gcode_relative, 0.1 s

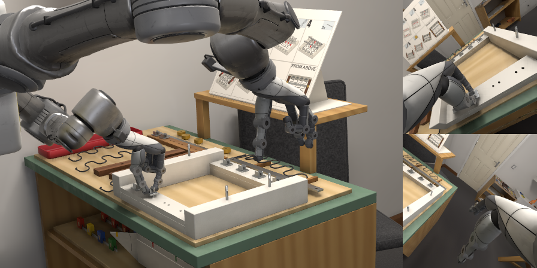R 505 -396 235, 0 0 -100, 100 -1 0, 104, tips 9 -10 133, 26 112 135, 7 113 135, -11 43 72. L 452 -6 69, 3 1 -100, -100 -1 -3, 3, tips 16 -35 134, 17 -62 135, 7 -49 68, -11 -47 60. Base. Camera -300 -1278 592, 56 79 -26, 81 -59 -5

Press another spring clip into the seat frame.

T2 G91 G1 X0.0 Y0.0 Z0.0 A0.0 B0.0 C0.0 S0.0
T2 M100 (thumb) 0.0 -0.9 -0.1
